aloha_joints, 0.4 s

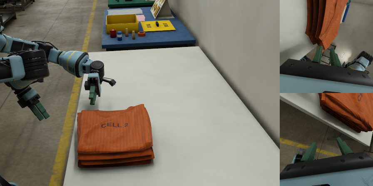R joints 113 -16 -113 113 66 -96 92, 310 65 894, 52 -18 -84, 52 -71 47, 67. L joints 71 49 -64 77 140 -68 -5, 506 190 902, -8 -94 -33, -3 -33 94, 25. Torso joints 452. Base. Camera 684 -1258 1584, 3 91 -41, 100 -4 -3
[1.236, 0.853, -1.124, 1.343, 2.446, -1.182, -0.089, 0.23, 1.981, -0.282, -1.975, 1.969, 1.153, -1.677, 1.600, 0.61, 0.452, 0.000, 0.000, 0.000]

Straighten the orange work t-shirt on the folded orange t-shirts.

[1.219, 0.869, -1.122, 1.382, 2.446, -1.141, -0.077, 0.23, 1.929, -0.295, -2.025, 1.957, 0.952, -1.783, 1.403, 0.54, 0.453, 0.000, 0.000, 0.000]
